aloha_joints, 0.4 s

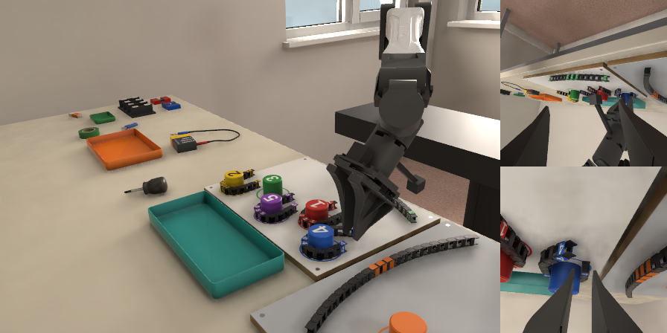R joints 41 63 46 37 117 33, 557 53 28, 67 -2 -74, 2 100 -1, 20. L joints 22 -40 158 11 69 2, 265 148 107, 53 -61 -59, 60 76 -25, 75. Camera 982 477 392, -46 -80 -39, -85 52 -6
[0.387, -0.694, 2.758, 0.194, 1.199, 0.026, 1.00, 0.709, 1.098, 0.803, 0.651, 2.043, 0.578, 0.27]

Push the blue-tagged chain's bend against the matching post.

[0.387, -0.694, 2.758, 0.194, 1.199, 0.026, 1.00, 0.697, 1.159, 0.737, 0.650, 2.025, 0.564, 0.27]
